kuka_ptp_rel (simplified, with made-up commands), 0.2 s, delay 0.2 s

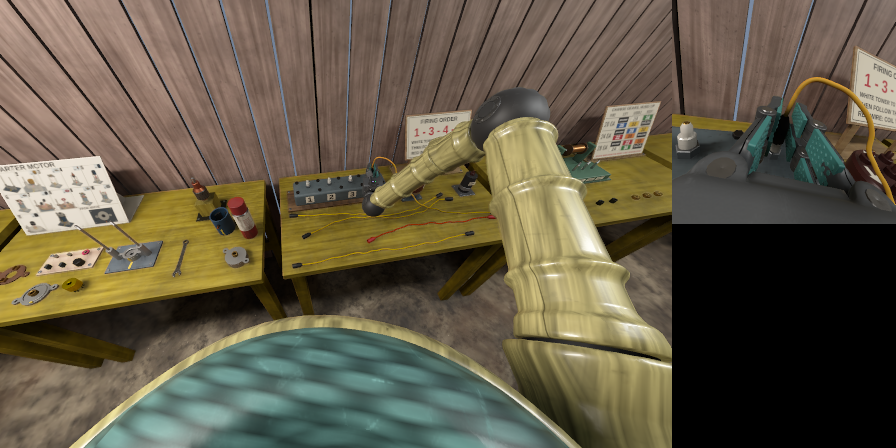R joints 104 4 26 90 0 71 154, 970 -18 931, 100 7 -4, 7 -100 1, 16. Torso joints 704. Base. Camera 126 12 1548, 63 10 -77, 16 -99 0

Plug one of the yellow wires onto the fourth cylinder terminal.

PTP_REL {A1 0.03, A2 0.03, A3 0.01, A4 0.01, A5 0.00, A6 -0.19, A7 0.02}
GRIP(28.9)
